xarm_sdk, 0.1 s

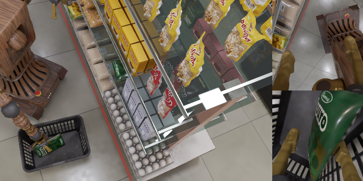R 430 -371 118, 25 -1 -97, -77 60 -20, 71. L 289 208 839, 0 0 -100, 0 -100 0, 100. Camera 859 -657 2030, 0 44 -90, 92 35 17
right.set_servo_cartesian([430.2, -370.6, 118.0, -168.2, 8.0, -126.3])
right.set_gripper_position(607)
left.set_servo_cartesian([289.4, 207.6, 838.8, -180.0, 0.2, -0.1])
left.set_gripper_position(850)

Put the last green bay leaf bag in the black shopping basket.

right.set_servo_cartesian([430.2, -370.8, 118.0, -168.1, 8.1, -126.3])
left.set_servo_cartesian([289.3, 207.7, 839.1, -180.0, 0.1, -0.1])
